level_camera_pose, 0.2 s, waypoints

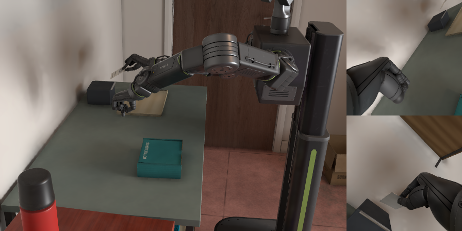R -212 623 1868, -84 54 4, -54 -84 2, 0, tips 13 33 104, 14 41 105, 6 38 52, -9 35 48, -18 35 43. L -161 616 1343, -14 99 9, 85 17 -50, 0, tips 18 -37 68, 15 -39 104, 5 -37 63, -9 -34 56, -19 -32 50. Base. Camera 787, 1 42 91, 100 -2 0
R447656717416554504446416502000t500500500i500500500m500500500r500500500l500500500 L460654586486599509585517450000t500500500i500500500m500500500r500500500l500500500 B500500500

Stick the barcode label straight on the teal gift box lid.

R448650717416555504446416502000t501508498i501495497m500500501 Lt500499500i499499500
